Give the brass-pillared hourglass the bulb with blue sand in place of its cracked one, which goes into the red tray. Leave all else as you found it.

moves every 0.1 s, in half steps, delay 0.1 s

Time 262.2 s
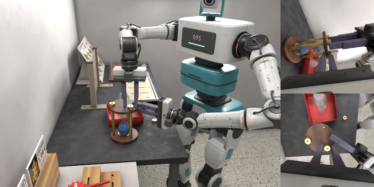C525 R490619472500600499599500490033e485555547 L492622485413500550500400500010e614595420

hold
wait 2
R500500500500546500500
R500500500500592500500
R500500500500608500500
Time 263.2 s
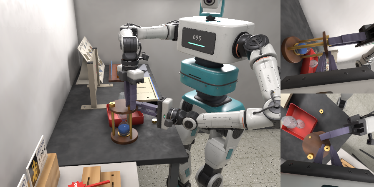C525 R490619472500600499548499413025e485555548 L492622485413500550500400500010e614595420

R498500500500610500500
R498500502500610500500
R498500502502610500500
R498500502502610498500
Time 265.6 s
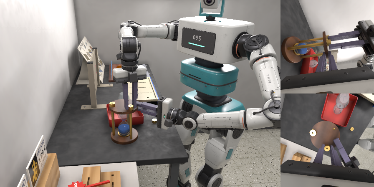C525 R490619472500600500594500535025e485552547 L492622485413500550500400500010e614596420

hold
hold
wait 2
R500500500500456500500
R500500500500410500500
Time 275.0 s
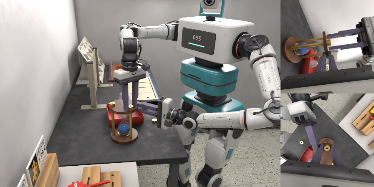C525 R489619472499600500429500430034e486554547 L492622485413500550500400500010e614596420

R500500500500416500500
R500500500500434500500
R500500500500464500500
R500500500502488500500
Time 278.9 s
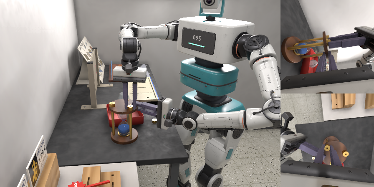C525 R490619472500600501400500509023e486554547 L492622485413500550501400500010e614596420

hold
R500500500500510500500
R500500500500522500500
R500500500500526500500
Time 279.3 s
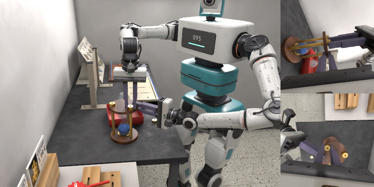C525 R490619472499600501400499508023e486554547 L493622485414499551501400500010e613595419

R500500500500522500500
R500500500500514500500
hold
hold
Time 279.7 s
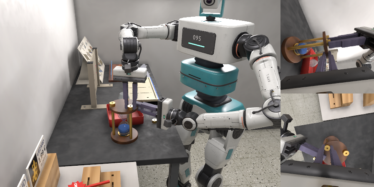C525 R490619472499600501402499520023e486554547 L493622485414499551501400500010e613594419

R500500500500504500512
hold
hold
hold
hold
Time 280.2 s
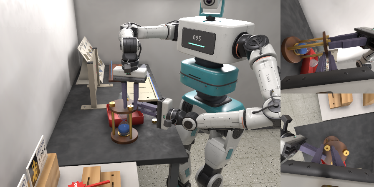C525 R490619472500600501402499521035e486554547 L493622485414500551501400500010e613595419

hold
hold
hold
R500486500
R502474502500498500505
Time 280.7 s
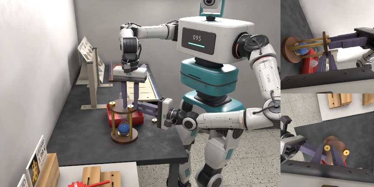C525 R490619472500600501403499522035e486554547 L493622485414500550501400500010e613595419

R515468521498492500500
R529470544498484498500
R542480570500476498500
R553496587502470500500
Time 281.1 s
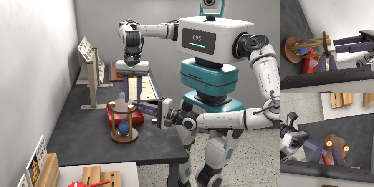C525 R493613477500600499401500516040e483551552 L493622485414500551501400500010e613595419

R559502593502466500500
R559508591502464498500
R557530585502460498500
R552556573502456498500
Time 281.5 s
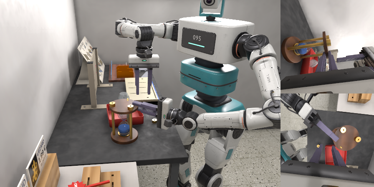C525 R505613496499600499400499491040e477551566 L493622485414500551501400500010e613595419

R541582552502456498500
R532598532502456498500
R527604525502456500500
R525602521500460500500
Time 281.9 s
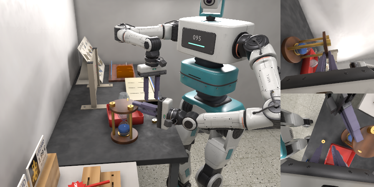C525 R514629508500600500409500459040e475560573 L493622485414500551501400500010e613595419

R519590515500468500500e504540500
R513576511500476500500
R506556506
R502536502
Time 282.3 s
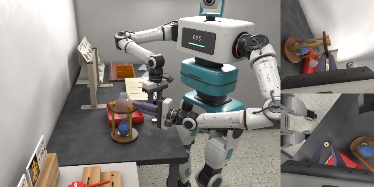C525 R519649512500600500422500437040e476570573 L493622485414500550501400500010e613595419

R500518500
R500506500500500500500
hold
hold
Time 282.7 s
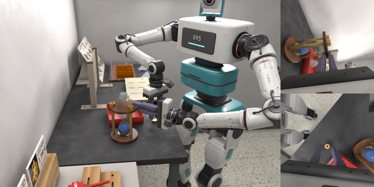C525 R519654512500600500423500436040e477573573 L493622485414500550501400500010e613595419

hold
R500506500
R500512500
R500520502
R498526500
R500524500
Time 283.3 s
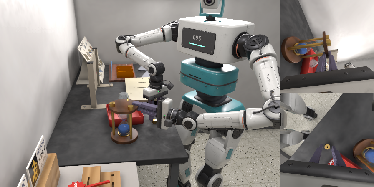C525 R519657512500600500423500436040e477574573 L493622485414500550501400500010e613595419

R500516500
R500508500
hold
R500500500
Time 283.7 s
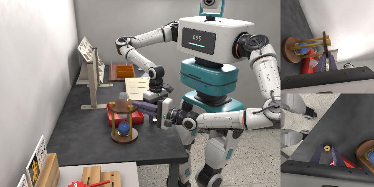C525 R519661512500600500423500436040e477576573 L493622485414500550501400500010e613595419

R500500500500500500460
hold
hold
hold
hold
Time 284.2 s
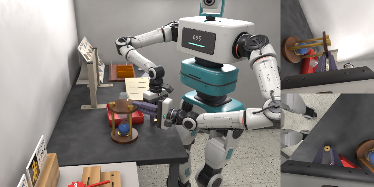C525 R519661512500600500423500436024e477576573 L493622485414500550501400500010e613595419

hold
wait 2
R500488500
R500474500
R498452498500494500500
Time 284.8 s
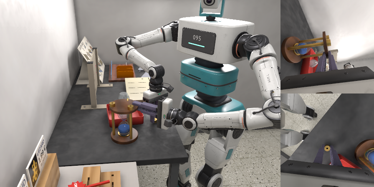C525 R519659512500600500423500436024e477576573 L493622485414500550501400500010e613595419

R496432496500484500500
R489418491500458500500
R485410487502432500500
R481406485502416500500
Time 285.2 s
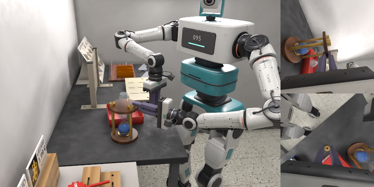C525 R517643511500600500440499420024e476568573 L493622485414500550501400500010e613595419

R479404483500406500500
R477406481500402500500
R475412479502402500500
R467426476502402500500
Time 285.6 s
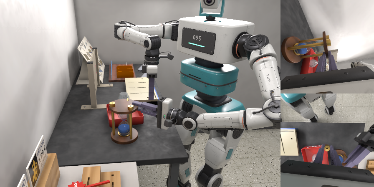C525 R513622507500600500506500400024e475556573 L493622485414499550501400500010e613595419

R455444474500402500500
R442464469500400500500e502488496
R432482466500400500500e502494494
R426494464500402502500
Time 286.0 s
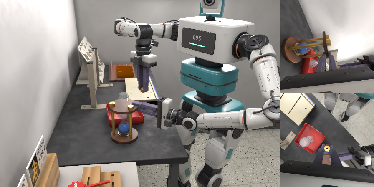C525 R502611501501600500572500431024e476551572 L493622485414499550501400500010e613595419

R424502464498406502500
R438508469498420502500
R457514478498442502500
R477520489498468502500
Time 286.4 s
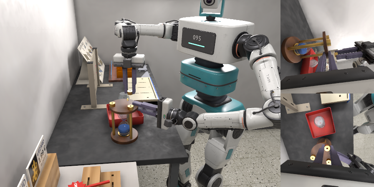C525 R487612494501600500599499487024e477552569 L493622485414500550501400500010e613595419

R492522496
R498514500
hold
hold
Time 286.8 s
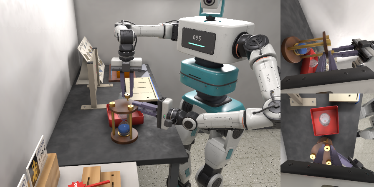C525 R485615493500600500600500496024e477554568 L493622485414500550501400500010e613595419

hold
R500504500
R500508498
R500510498
R500510500
R500510500
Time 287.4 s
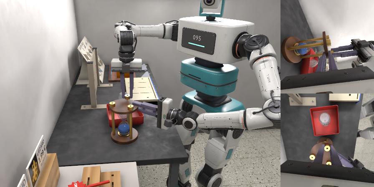C525 R485617493500600500600500496024e477555568 L493622485414500550501400500010e613595419

R500510500
R500506500
hold
hold
R500504500500546500500
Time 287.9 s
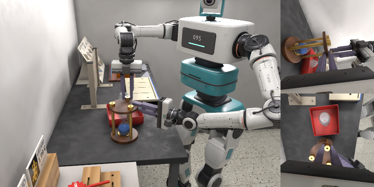C525 R485618493500600500600500496024e477556568 L492622485414500550501400500010e613595419

R500504500500592500500
R500504500500610500500
R500504500500612500500
R498504500500610500500e500492502
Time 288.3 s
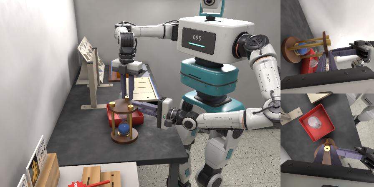C525 R486618493500600500584500445024e477556568 L492622485414500550501400500010e613595419

R498502500500610500500
R498502500500612500500
R498502502500612500500
R498502502500610500500
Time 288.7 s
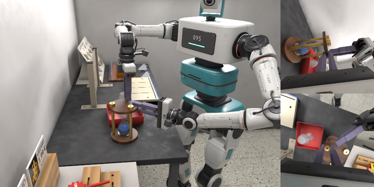C525 R486618493500600500515500401024e477554568 L492622485414500550501400500010e613595419

R498502502500610500500
R498502502500612500500
R498502502500612500500
R498502502500610500500
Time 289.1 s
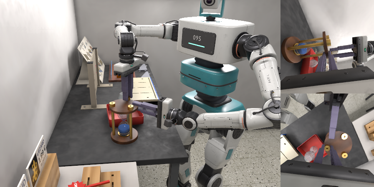C525 R486618493500600500437500422024e477554568 L492622485414500550501400500010e613595419

R498502502500610500500
R500502502500612500500
R500502502500612500500e500492502
R500502502500610500500
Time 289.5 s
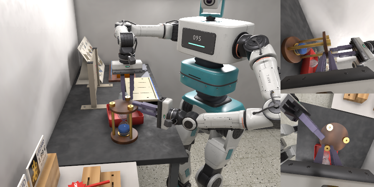C525 R485618493500600500400500494024e477554568 L492622485414499550501400500010e613595419

R500502502500610500500
R500502502500610500500
R500502502500610500500
R500502502500610500500
